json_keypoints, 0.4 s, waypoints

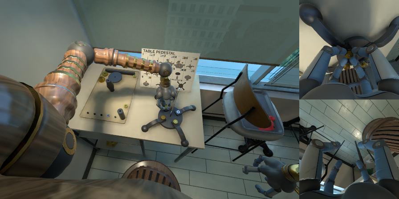R 304 -500 933, 0 0 -100, 0 100 0, 80, tips 0 -50 179, 50 0 179, 0 50 179, -50 0 179. L 563 47 931, -23 -20 -95, 73 -68 -3, 30, tips 0 26 179, 23 -2 177, -2 -24 177, -17 -2 174. Base. Camera 102 19 1702, 52 17 -84, 31 -95 0
{"right": {"points": [304.0, -500.0, 1053.2, 303.8, -549.6, 933.1, 303.8, -450.0, 933.3], "thumb": [0.0, -49.7, 179.2], "index": [49.5, 0.0, 179.1], "middle": [0.0, 49.5, 179.1], "ring": [-49.5, 0.0, 179.1]}, "left": {"points": [590.0, 70.8, 1044.9, 580.8, 30.0, 929.7, 544.4, 63.9, 931.4], "thumb": [0.0, 25.6, 178.5], "index": [23.0, -1.6, 176.8], "middle": [-2.3, -23.8, 177.1], "ring": [-17.4, -2.2, 173.7]}, "base": [0.0, 0.0, 0.000]}

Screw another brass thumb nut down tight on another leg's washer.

{"right": {"points": [304.0, -500.2, 1053.1, 303.7, -549.7, 933.1, 303.8, -450.3, 933.2], "thumb": [0.0, -49.6, 179.2], "index": [49.6, 0.0, 179.2], "middle": [0.0, 49.6, 179.2], "ring": [-49.6, 0.0, 179.2]}, "left": {"points": [589.5, 70.9, 1047.0, 583.6, 32.3, 930.7, 542.0, 62.1, 934.3], "thumb": [0.0, 25.8, 178.5], "index": [24.6, -1.1, 176.9], "middle": [-2.3, -24.1, 177.2], "ring": [-25.0, -1.2, 176.7]}, "base": [-0.1, 0.1, 0.000]}
